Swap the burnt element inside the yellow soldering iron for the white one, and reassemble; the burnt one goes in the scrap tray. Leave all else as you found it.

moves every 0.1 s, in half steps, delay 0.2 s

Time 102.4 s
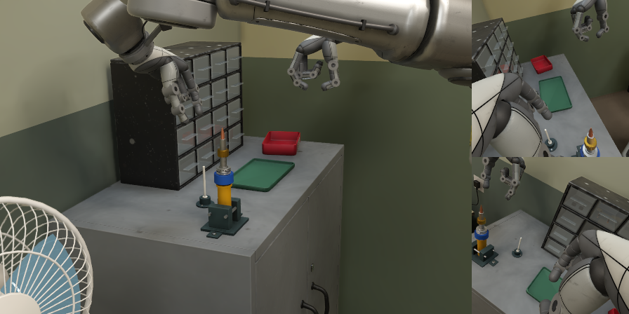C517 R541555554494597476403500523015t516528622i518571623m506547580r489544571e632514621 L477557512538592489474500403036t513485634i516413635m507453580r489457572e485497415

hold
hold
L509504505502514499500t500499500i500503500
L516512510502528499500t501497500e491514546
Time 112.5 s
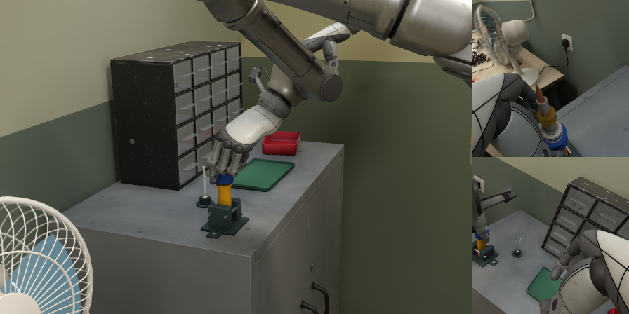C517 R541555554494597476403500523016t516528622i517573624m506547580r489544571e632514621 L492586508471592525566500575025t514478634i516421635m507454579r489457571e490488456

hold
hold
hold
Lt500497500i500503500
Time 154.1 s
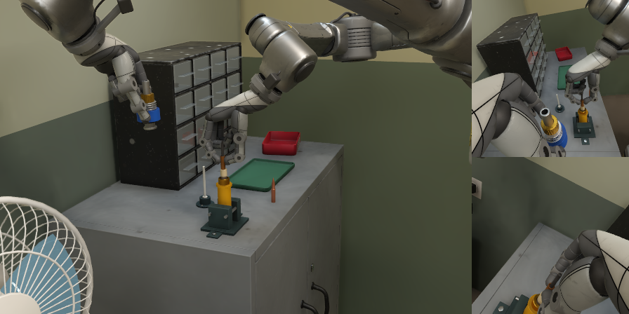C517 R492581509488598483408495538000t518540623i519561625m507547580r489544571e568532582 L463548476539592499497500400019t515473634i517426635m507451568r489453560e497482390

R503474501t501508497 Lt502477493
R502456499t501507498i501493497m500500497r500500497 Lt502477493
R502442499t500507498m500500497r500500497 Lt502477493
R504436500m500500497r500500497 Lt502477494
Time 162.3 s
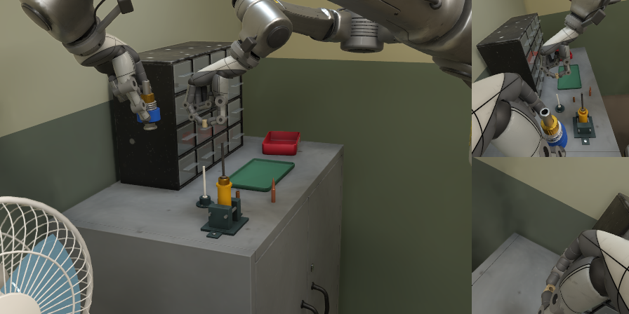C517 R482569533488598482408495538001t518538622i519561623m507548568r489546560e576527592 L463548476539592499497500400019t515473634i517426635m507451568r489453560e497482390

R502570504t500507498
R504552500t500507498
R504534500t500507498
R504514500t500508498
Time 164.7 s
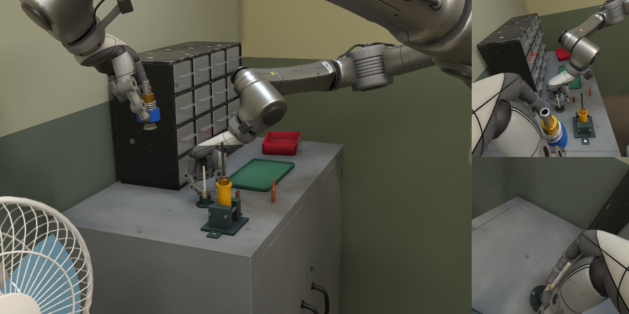C517 R480607536487598482408495538000t518538622i519561623m507548568r489547560e580550589 L463548476539592499497500400019t515473634i517426635m507451568r489453560e497483390

Rt499506498i501495498
Rt500502499i501498499
Rt500499500i500501500
hold
Rt500499500
Rt500499500i500501500
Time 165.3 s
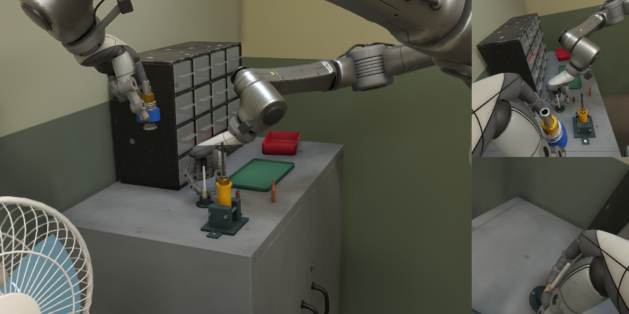C517 R480607536487598482408495538003t517537622i519563624m507548568r489547560e580550589 L463548476539592499497500400019t515473634i517426635m507451568r489453560e497483390

Rt500497500i500503500
Rt499493500i499509500m500499503r500499503
Rt499494500i499507500m500499506r500497506
Rt499497500m500500506r500497507
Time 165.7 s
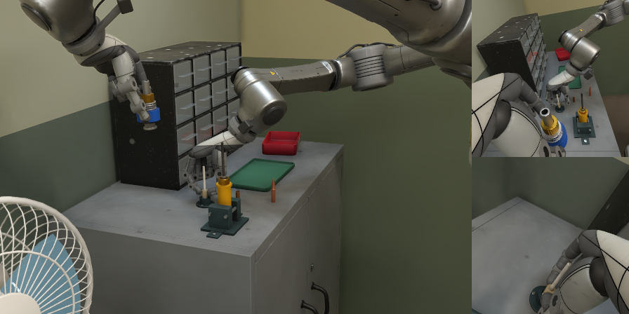C517 R480607536487598482408495538006t517534622i519565624m507548568r489547560e580550589 L463548476539592499497500400019t515473634i517426635m507451568r489453560e497483390

Rm499500507r500498507
Rm499500506
R503494501r500500503
R503484501
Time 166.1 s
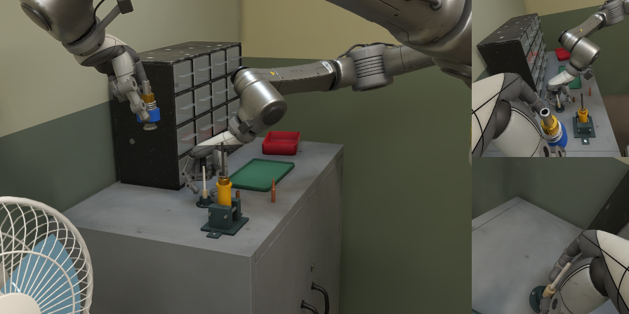C517 R480607536487598482408495538013t516530622i518571624m507547576r489543569e580550589 L463548476539592499497500400019t515473634i517426635m507451568r489453560e497483390

R504472500m500500501r500500501
R504452498
R504434498m500500501
R504418498
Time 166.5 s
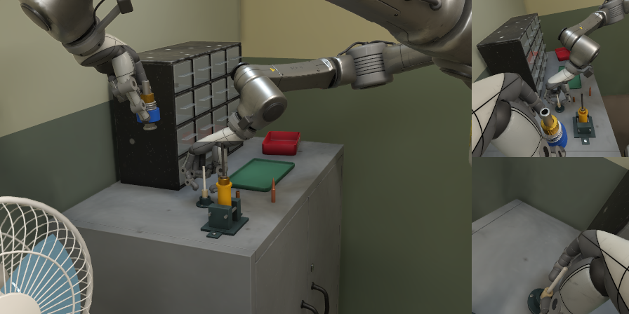C517 R481603536487598483408495538013t516530622i518571624m506547579r489543571e580546590 L463548476539592499497500400019t515473634i517426635m507451568r489453560e497483390

R511410495e492458506
R533424473e493466503
R556448451e493478499
R566466435501500497500e490488494
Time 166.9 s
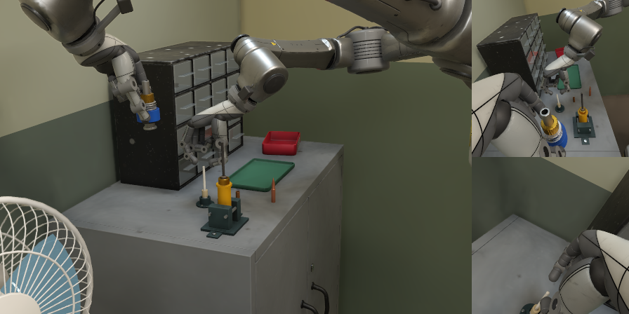C517 R482586535487598482408494538013t516530622i518571624m506547580r489543571e579537593 L463548476539592499497500400019t515473634i517426635m507451568r489453560e497483390

R563480429e484496485
R538496431
R511506435
R496508451
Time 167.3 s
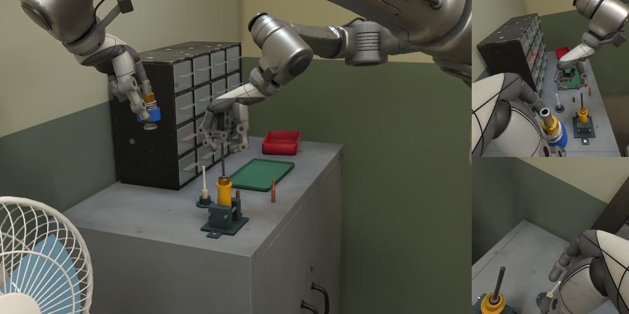C517 R493580523487598483408495538013t516530622i518571624m506547580r489543571e577536592 L463548476539592499497500400019t515473634i517426635m507451568r489453560e497483390

R493506468
R497502486
hold
R504498500
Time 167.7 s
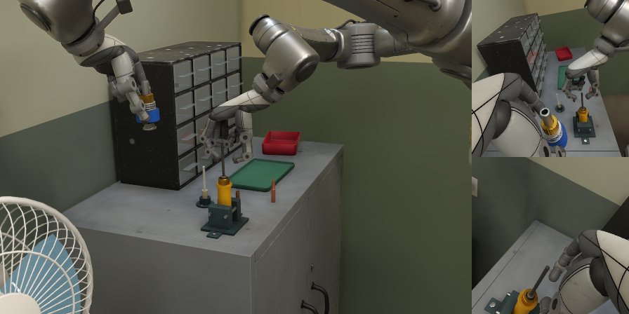C517 R493582512488598483408495538013t516530622i518571624m506547580r489543571e571536584 L462548476539592499497500400019t515473634i517426635m507451568r489453560e497483390

hold
hold
hold
hold
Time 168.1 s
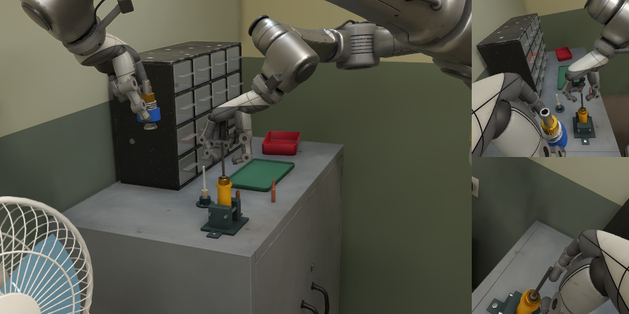C517 R493582512488598483408495538013t516530622i518571624m506547580r489543571e571536584 L463548476539592499497500400019t515473634i517426635m507451568r489453560e497483390

R504498500
R502498495t500503501i500496500
R498498487t501504501i501495500
R497498486t501505500i501495500
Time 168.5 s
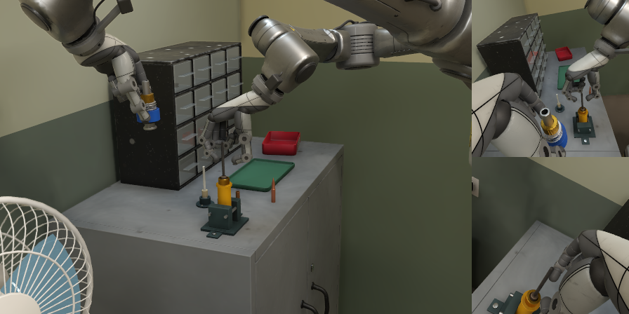C517 R493582511488598483408495538012t516531622i518571624m506547580r489543571e571536584 L463548476539592499497500400019t515473634i517426635m507451568r489453560e497483390

R499500489t501506500i500494500
Rt501506500i500495500
Rt501505500i500494500
R503496501t501506500i501494500
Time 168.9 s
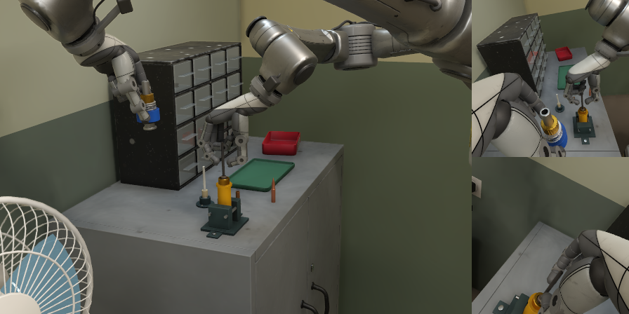C517 R492582509488598483408495538003t517536623i519565624m506547580r489543571e569536582 L463548476539592499497500400019t515473634i517426635m507451568r489453560e497483390

Rt501505500i501494500
Rt501502500i501494499
Rt500504498i500496497
R503494501t501509496i501492495m500500497r500500497
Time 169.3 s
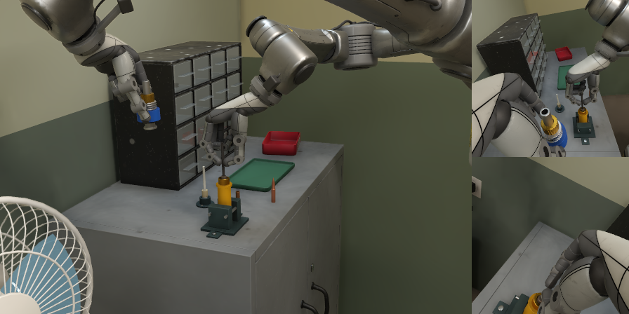C517 R492582509488598483408495538000t518541623i519559625m506547580r489543571e569536582 L463548476539592499497500400019t515473634i517426635m507451568r489453560e497483390

R504490500t501513494i502489493
R504486498t501512495m500500496r500500497
R504484498t501513495i502488494m500500497r500500497
Rt501512495m500500497r500500497
Rt501512495m500500497r500500497
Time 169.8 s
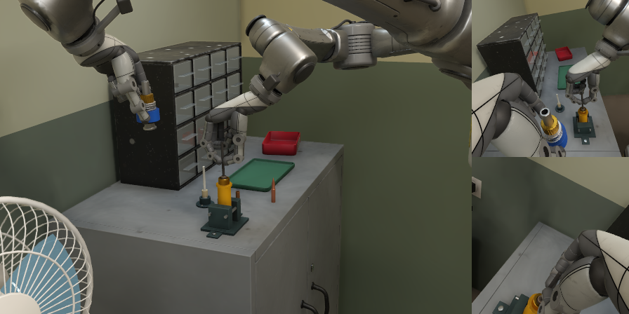C517 R492581509488598483408496538000t518542622i519558624m507547577r489543568e569536582 L462548476539592499497500400019t515473634i517426635m507451568r489453560e498483390

Rt501512494m500500497r500501497
Rt501512495m500500497r500501497
R503498501t501512495m500500497r500501497
Rt501512495m500500497r500501498
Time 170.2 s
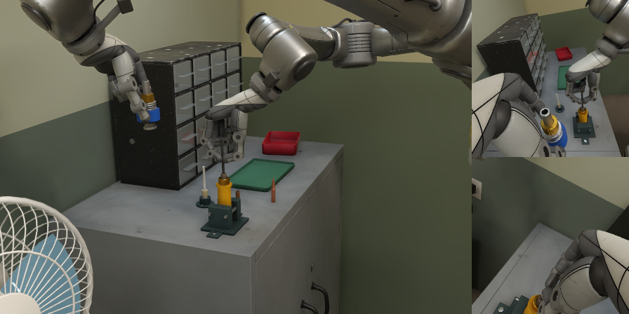C517 R492580508488598483408495538000t518543623i519558624m507547573r489544564e569535582 L463548476539592499497500400019t515473634i517426635m507451568r489453560e498483390

Rt501512495m500501497r500501498
Rt501512495r500501499
Rt501512495r500501499
Rt501512495m500501499
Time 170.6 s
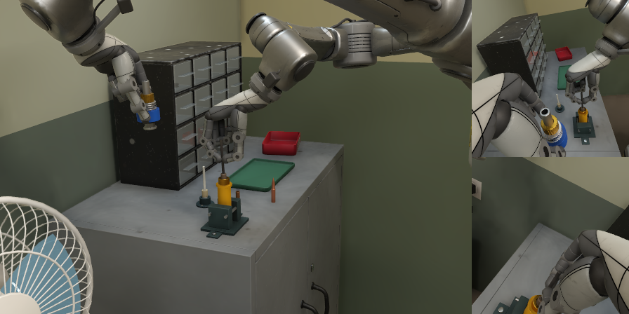C517 R492580508488598483408495538000t518543623i519558624m507548569r489545561e569535582 L463548476539592499497500400019t515473634i517426635m507451568r489453560e498483390

Rt501512495
Rt501512495
Rt501512495
Rt500506498i501494497
R504494500t500499500i500499500
R504492500i500501500
hold
Rt500500499i500501499
Rt500499499i500501499
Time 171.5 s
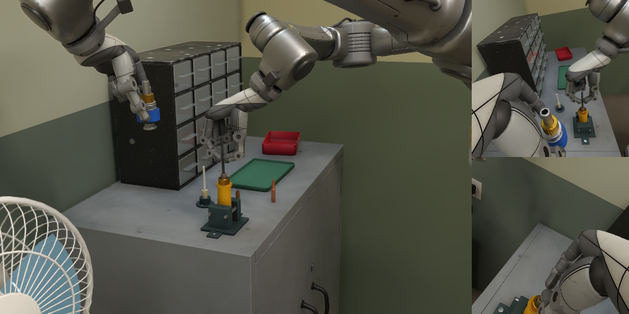C517 R492580508488598483408495538000t518541623i519560625m507549567r489546560e569535582 L463548476539592499497500400019t515473634i517426635m507451568r489453560e497483390

Rt499495499i499505499m500499501r500499501
Rt499492500i499508500m500499506r500498505
Rt499490500i499510500r500497507
Rt499494500m500500506r500499508
Rm500500506r500500506
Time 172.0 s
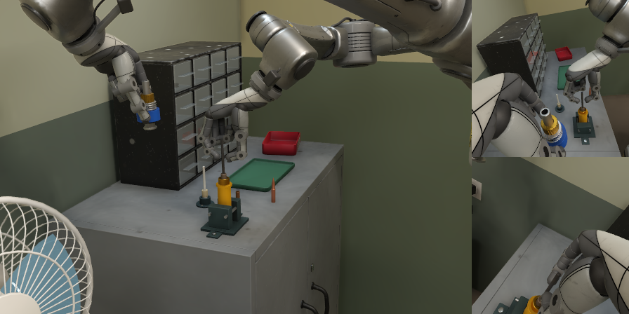C517 R492580508488598483408495538009t517533622i518568624m507548572r489544565e569535582 L463548476539592499497500400019t515473634i517426635m507451568r489453560e497483390

Rm500500506 Lt505477494
Rm500499505r500500502
Rm500500502 Lt505477494
R504500503m500500501 Lt505477494
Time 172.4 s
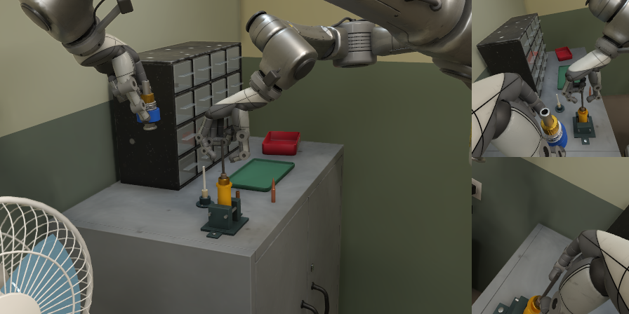C517 R492580508488598483408495538013t516530622i518572624m507547579r489544571e569535582 L463548476539592499497500400019t515473634i517426635m507451568r489453560e497483390

R505504506 Lt505477494
R506508508 Lt505477494
R506510508 Lt505477494
R506506504 Lt506477494
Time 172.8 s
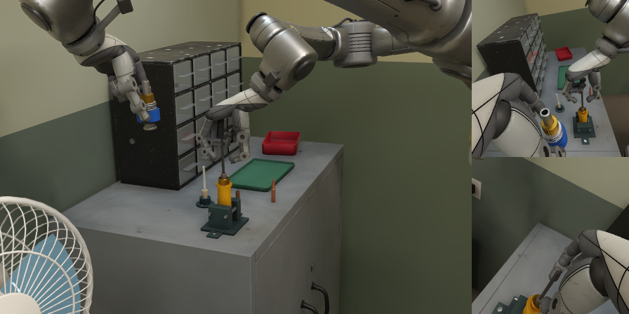C517 R492580509488598483408495538013t516530622i518572624m507547580r489544571e569535582 L463548476539592499497500400019t515473634i517426635m507451568r489453560e497483390

Lt506477494
R504498500 Lt506477494
R503498501 Lt506477494
R503498501i500499499 Lt506477494
R501498497t500504500i500495499 Lt506477494
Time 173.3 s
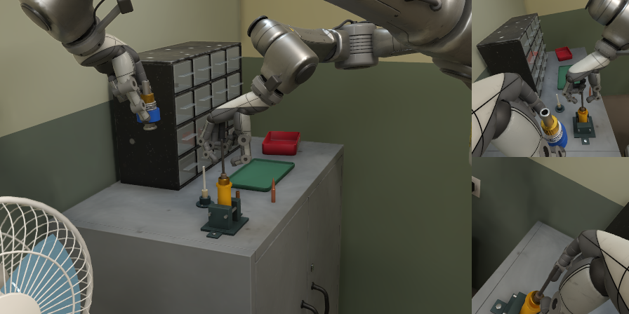C517 R493582510488598483408495538013t516530622i518572624m507547580r489544571e570536583 L463548476539592499497500400019t515473634i517426635m507451568r489453560e497483390

R499498494t501505500 Lt506477494
R499498494i501495500 Lt506477494
R499498494t501505500i501496500 Lt506477494
Rt501505500i501496500 Lt506477494
Ri500496500 Lt506477494
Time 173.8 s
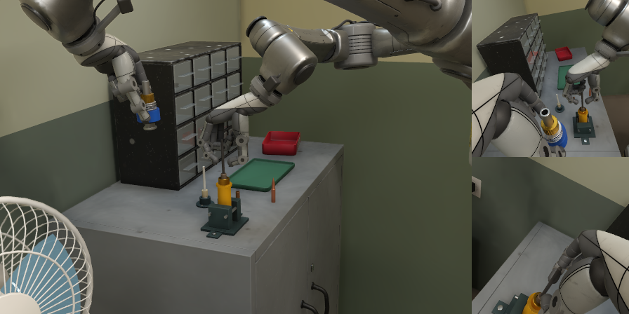C517 R492582509488598483408495538006t517535622i518567623m507547580r489544571e569536582 L463548476539592499497500400019t515473634i517426635m507451568r489453560e497483390

Rt501505500i500496500 Lt506477494
Rt501505500i500496500 Lt506477494
Rt500499500i500495500 Lt506477494
Rt500498500 Lt506477494
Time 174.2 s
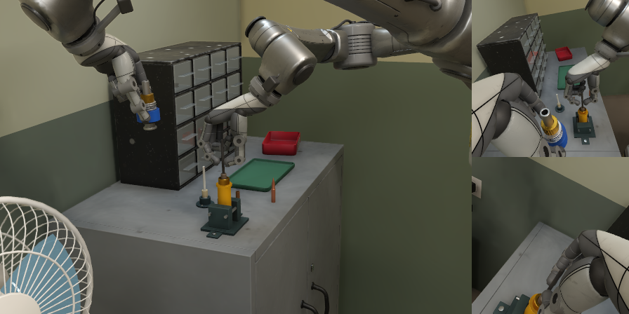C517 R492582508488598483408495538000t518540622i519562624m507547580r489544571e569536582 L463548476539592499497500400019t515473634i517426635m507451568r489453560e497483390

Rt501505498i501497498 Lt506477493
Rt501514495i502490494m500500497r500500497 Lt506477493i502522493
Rt502521491i503483489 Lt506477494
R504496500t502520491i504482489m500500496r500500497 Lt506477494
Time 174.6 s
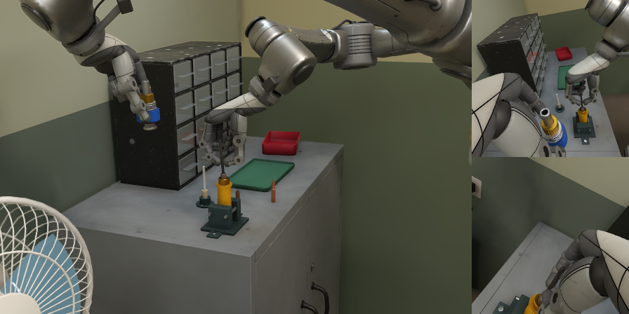C517 R492582509488598483408495538000t518541622i519559623m507547580r489544571e569536582 L463548476539592499497500400019t515473634i517426635m507451568r489453560e497483390

R504494500t502520491m500500497r500500497 Lt506477493
R503488501t502520491i503482489m500500497r500500497 Lt506477493
R503486501t502520490m500500497r500500497 Lt506477493
R503484501t502520490m500500497r500501497 Lt506477493
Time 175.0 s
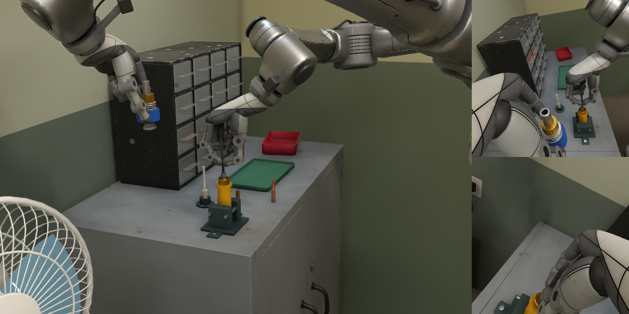C517 R492582508488598483408496538000t518543622i519558623m507547575r489544567e569536582 L463548476539592499497500400019t515473634i516426635m507451568r489453560e497483390

R503484501t502521490m500500497r500501497 Lt506477494
Rt502521490m500500497r500501497
Rt502521490m500500497
Rt502520490m500501497r500501498
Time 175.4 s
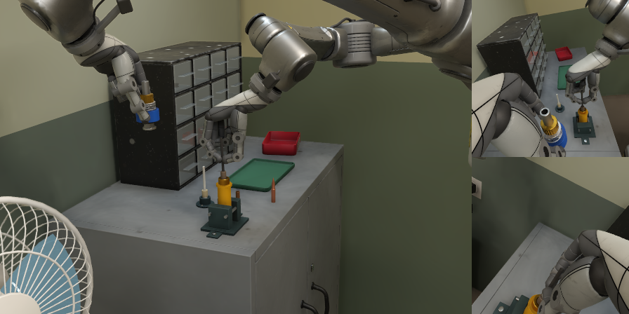C517 R492580508488598483408496538000t518543622i519558623m507547572r489545563e569535582 L463548476539592499497500400019t515473634i516426635m507451568r489453560e498483390

Rt502520490
Rt502520490r500501499
Rt502520490
R504500500t502520490
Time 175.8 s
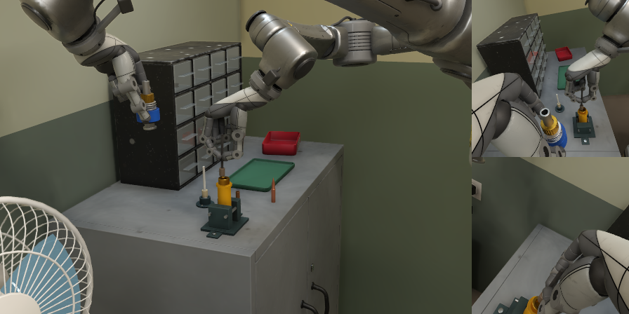C517 R492579508488598483408495538000t519544622i519558623m507548568r489546561e569534582 L463548476539592499497500400019t515473634i516426635m507451568r489453560e497483390

Rt502520490
Rt502520490
Rt502520490
Rt502520490
R503496501t502518491i504484490
R503488501t501516493i503486492
R505478502t501514494i503488493
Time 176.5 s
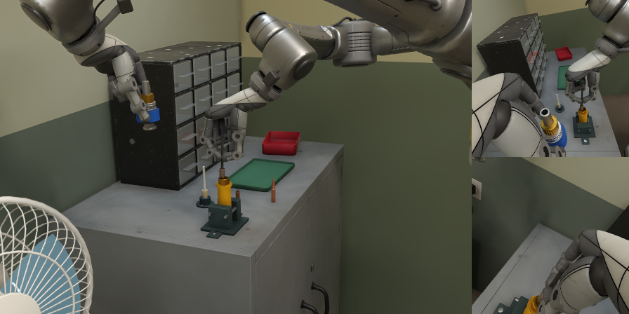C517 R492580508488598483408495538000t519544622i519558623m507548568r489546560e569534582 L463548476539592499497500400019t515473634i516426635m507451568r489453560e497483390

R505470502t501513494i502489494
R504468505t501512494i501490494
R507472514t501511495
R511478528500502500500t501511496i502490495
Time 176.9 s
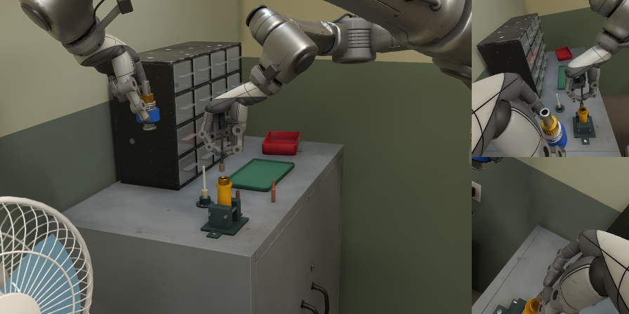C517 R492575509488598483408495538000t519544622i521559623m507548568r489546560e568531583 L463548476539592499497500400019t515473634i516426635m507451568r489453560e497483390

R519488549501504497500t501511496e523498529
R525494570503504496500t501510496i501491496e535500541
R529498588505506496500t501510496i500491495e547500551
R534496597506508495500t501510496
